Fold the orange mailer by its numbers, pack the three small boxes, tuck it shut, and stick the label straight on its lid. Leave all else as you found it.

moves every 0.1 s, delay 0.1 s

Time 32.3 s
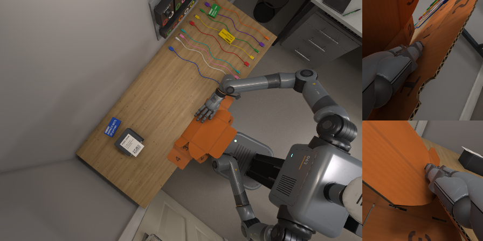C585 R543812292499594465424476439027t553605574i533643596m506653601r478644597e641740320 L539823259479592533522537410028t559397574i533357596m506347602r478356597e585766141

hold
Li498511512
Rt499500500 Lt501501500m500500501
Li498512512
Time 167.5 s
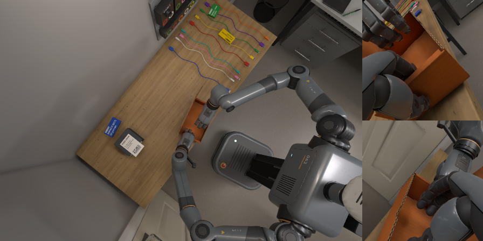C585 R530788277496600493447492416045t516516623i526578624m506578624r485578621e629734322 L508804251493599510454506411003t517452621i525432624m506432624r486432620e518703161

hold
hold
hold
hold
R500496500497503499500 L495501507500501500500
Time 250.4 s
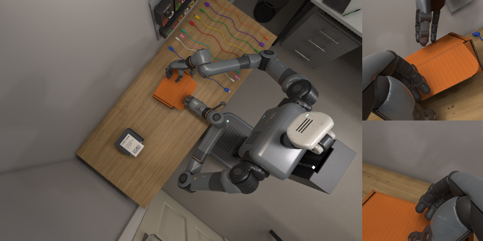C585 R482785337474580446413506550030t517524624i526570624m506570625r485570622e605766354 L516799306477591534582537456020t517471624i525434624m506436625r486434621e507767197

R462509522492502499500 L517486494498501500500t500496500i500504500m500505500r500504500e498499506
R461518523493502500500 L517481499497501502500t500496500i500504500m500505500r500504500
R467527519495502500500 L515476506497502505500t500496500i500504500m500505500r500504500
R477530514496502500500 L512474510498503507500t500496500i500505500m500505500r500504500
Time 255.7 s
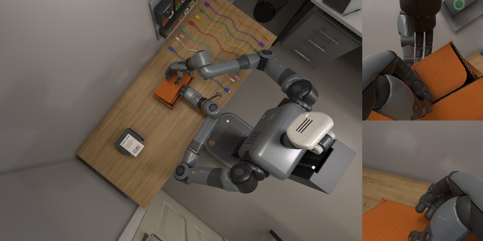C585 R485779331474580446417510554029t517525623i526570624m506570625r485570621e606766354 L505790319464586535574549454000t517459623i524447624m506452624r487448621e503764208

hold
R502503500501501499500 L499500499502502503500
R504505499503502498500 L499500496505505508500t501498499
R505507497505501498500t497492501 L499500494507506511500
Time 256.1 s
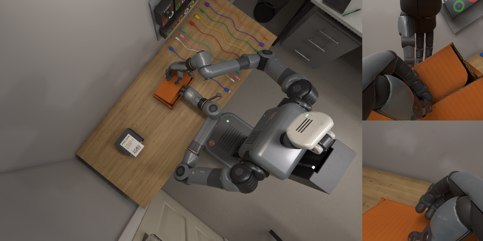C585 R486780331475582448417510556030t518523624i526570624m506570625r485570621e606766354 L505790319460583539570555454000t517459623i524447624m506452623r487448621e503763206

R505508495506500499500t497493501 L499500496509504513500
R504509495506499499500 L500501499508501511500
R504509496507499498500 L502501499505500507500t500497499e501501500
R505510495509499499500 L505501497503500504500
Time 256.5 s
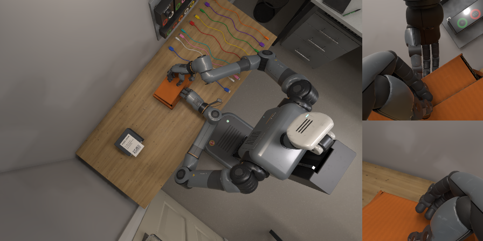C585 R488783330476587456417506556031t517523624i526570624m506570625r485570621e606766354 L505790317450572548559569458000t517460623i524447624m506452623r487449621e503764203

R508511492512500502500 L508500493
R510512490513501504500t498496500 L509499484
R511510491513502506500 L506497474499500499500
R509510492512502506500t499500500 L499496467498500498500e496485469
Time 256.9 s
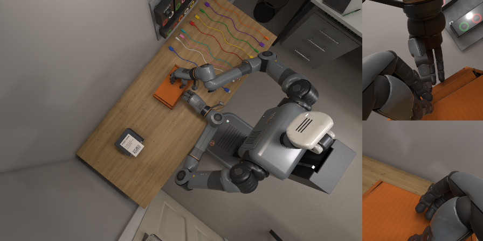C585 R491787327473592471418494557034t516519624i526570624m506570625r485570621e609768353 L508789313449571549558570459000t517459623i524447624m506450624r487449621e504764201

R506510494508501504500 L491493463498500497500e495476462
R503509496504500502500t500501500 L490494471498500497500e497478468
L495497486
Rt501500500
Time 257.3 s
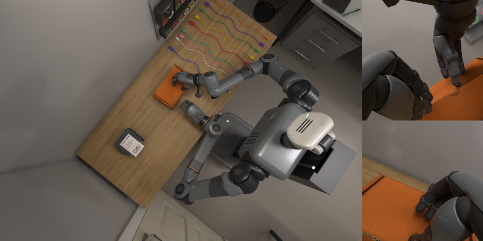C585 R494790325467592481419483557031t515522624i526570624m506570625r485570621e613772351 L505787299452574547561567457000t517459623i524447624m506450624r487449621e503755186

Rt501500500
Rt501500500
hold
Lt501497500
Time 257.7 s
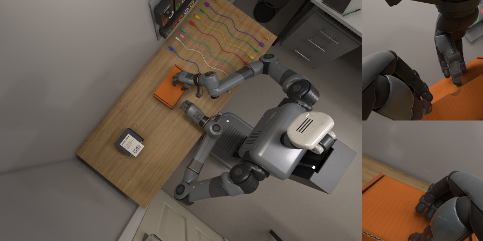C585 R494790325467593480419483557031t516522624i526570624m506570625r485570621e613772351 L505787299452574547561567457000t517459623i524447624m506450624r487449621e503756186

Rt501501500 L499501500t500496500
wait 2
Rt501501499r500500501
L499500500
Rt501501500
Rt500500501 L500500500e509511493
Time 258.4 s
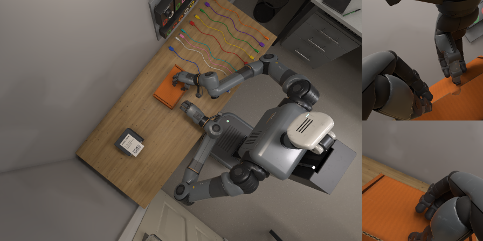C585 R494790326467593481419483557030t517524623i526570624m506570625r485569621e613772351 L505787299452574547561567457000t517458623i524447624m506449624r487449621e503755186

Rr500501500 Le519522487
Le525527486
Rr500502500 Le527527487
L500501500e529526488
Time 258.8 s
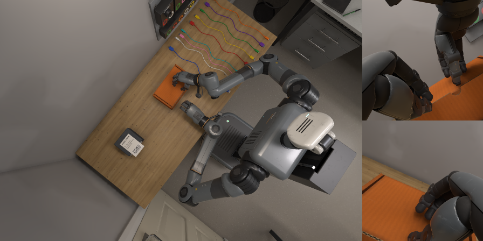C585 R494790325467593481419483557030t517524624i526570624m506570625r485570621e613772351 L505787299452574547561567457000t517458623i524447624m506449624r487449621e513766181

Rt499500499 L500501500500500500500e532526490
Rr500501501 Le534525491
Le537524493
Le539523496
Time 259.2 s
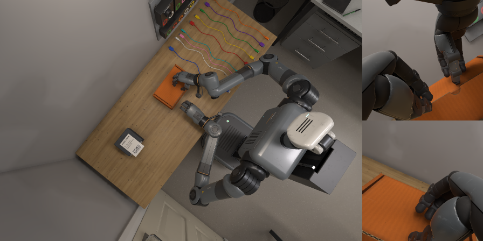C585 R494790325467593481419483557030t516524623i526570624m506570625r485570621e613772351 L505787299452574547561567457000t517458623i524447624m506449624r487449621e528777177

L500501500e541522498
Rr500502501 L500501500e543521500
R500496501t500504500i500496500m500495500r500495500 L494500498t500500499i500501500m500499500r500498500e531513500
R500485502500499499500 L482498494t500508500i501493500m500492500r499491501e509501496
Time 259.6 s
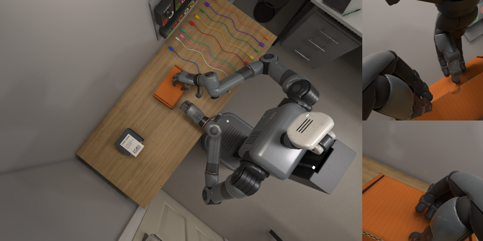C585 R494790325467593481419483557030t516524623i526570624m506570625r485570621e613772351 L505787299452574547561567457000t517458623i524447624m506449625r487448621e544785177

R503477509502499498500i500496500m500495500r501494500 L474496492t500517501i501486501m500483501r499484501
R509476518505497497500t500503501i500496500m500495500r500495500 L472495491t500519500i501484500m500481500r498483500
R514479526508496496500i500496500m500495500r500495500e509479519 L468494488t500513500i501488500
R517481531509496495500t500504500i500496500m500495500r501494500e512477520 L459492484500499501500r499494499
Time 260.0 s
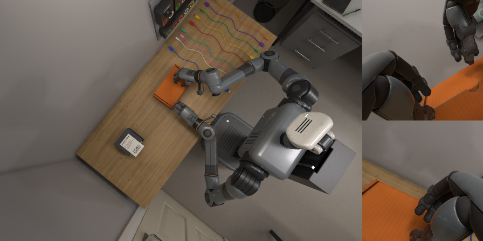C585 R496781331471594485417483553019t516528624i525564625m506563625r486563621e614765357 L493785295452574547561567457026t517475624i525432625m506432625r486432621e540781173

R517482532509495495500t500506500i500495500m500495500r501494500e514477519 L453491478
R517484532510495494500t500506500i500495500m500495500r501494500 L454491473r500499500
R513487525508496495500t500505500i500495500m500494500r501494500 L459491468
R507493512t500506500i500495500m500494500 L465490463501499501500e501476474
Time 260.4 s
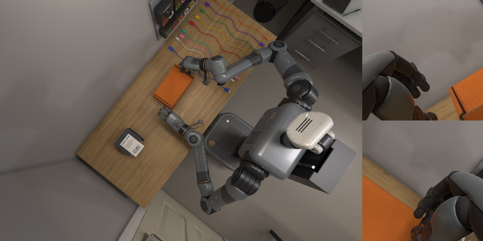C585 R504774346479598497412483545007t516534624i525558625m506556625r487555621e620756364 L474782285451574547561567457034t517478624i526428625m506428624r485428621e535772164

Rt500506500i500495500 L471491458
Rt500506500i500495500 L476493454500499501500
Rt501505498i500497499m500498499 L482495451
Rt502515495i499491497m500496498 L489495450500498501500
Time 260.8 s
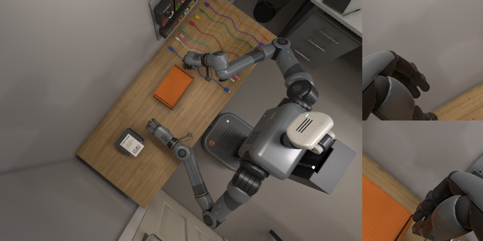C585 R505772347480598498412483544000t516540624i524554625m506552625r487552621e620755364 L463779268450573547560568458034t517479624i526428625m506428624r485428621e539765155

Rt502517493i499490496m500495497 L494496449
Rt501510497i499494498m500497499 L496496448
Rt501502499i500498499m500499499 L497497447
Rt501501499 L498497446501499501500
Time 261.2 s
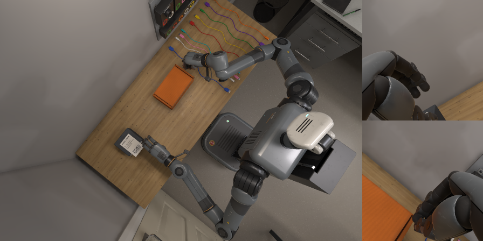C585 R505773347480598498412483544000t516543623i524552625m506551625r487552621e620756364 L459776243449573546560569459034t517479624i526428625m506428624r485428621e559757144

Ri500498499m500499499 L494498452502499502500
Rm500499500 L486501463503499505500
L486503477504499505500
L492503491
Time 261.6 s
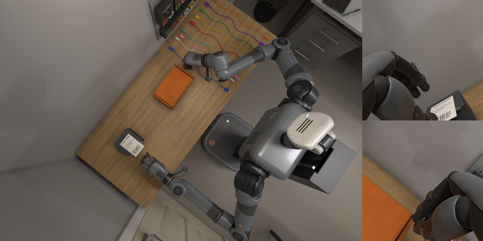C585 R505772347480598498412483544000t516541623i524552624m506551624r487552621e620756364 L456775225446569548558572462034t517479624i526428625m506428624r485428621e569760146

hold
hold
hold
hold
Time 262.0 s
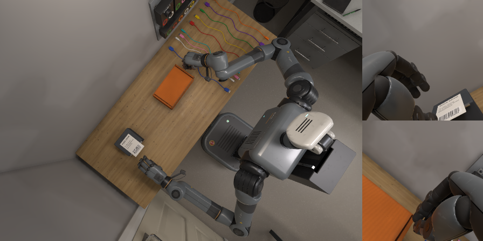C585 R505773347480598498412483544000t516541623i524552624m506551624r487552621e620756364 L454776223444567549557574464034t517479624i526428625m506428624r485428621e570764148

hold
L501500501
hold
hold
hold
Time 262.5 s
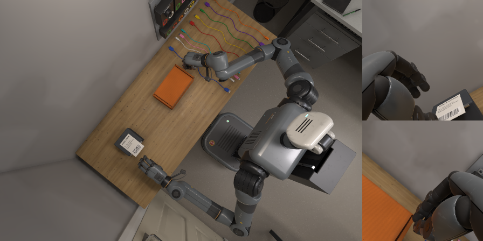C585 R505773347480598498412483544000t516541623i524552624m506551624r487552621e620756364 L455776223444567549557574464034t517479624i526428625m506428624r485428621e570764148

hold
L500500501
L501500503500502501500
L502501505501504501500
L502501506501505500500e495498498
L502501508501507500500e492494496
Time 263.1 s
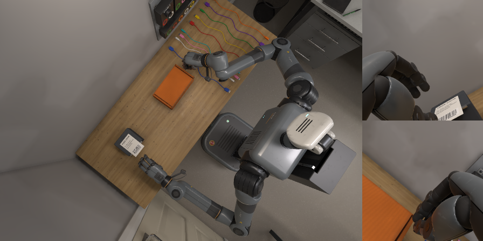C585 R505773347480598498412483544000t516541623i524552624m506551624r487552621e620756364 L455777225445566552555575462034t517479624i526428625m506428624r485428621e569764148

L502501509502508501500e491494496
L502501510503508502500e491495497
Rt501504499 L502501510504507503500e490495497
L501501510504507503500e489494496
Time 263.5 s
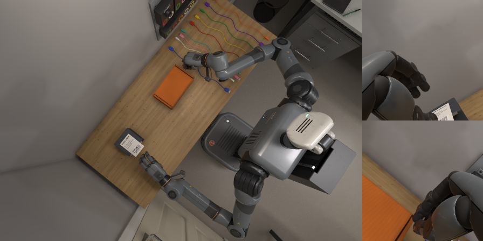C585 R505773347480598498412483544000t516541623i524552624m506551624r487552621e620756364 L456777229451563560548577459034t517479624i526428625m506428624r485428621e566762146

L500502509505506504500e488493496
L499502507505505504500e488492496
Ri500497499 L498503505505503504500e488491496
L496505504506501504500e487491497
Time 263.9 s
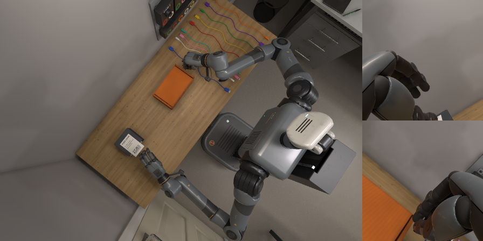C585 R505773347480598498412483544000t517542623i524553625m506551625r487552621e620756364 L456777233453556568541582460034t517479624i526428625m506428624r485428621e562759145

Rt500503499i500498499 L494507502505498504500e487491497
L493509499504496504500e488492497
L493510498503494503500e489492498
L492512496502493502500e490492498
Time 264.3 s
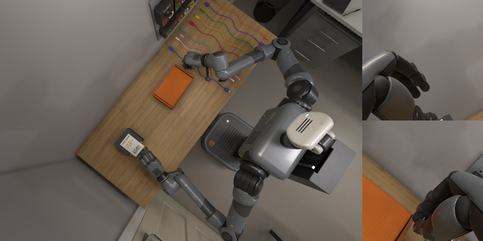C585 R505773347480598498412483544000t516542623i524553624m506551625r487552621e620756364 L453780234447547571536588469034t517479624i526428625m506428624r485428621e555754143

L492514495501492501500e490493499
L493515493500492500500e492494499
Rt501504499 L494514493498492500500e493494499
L495513493498492500500e494494499
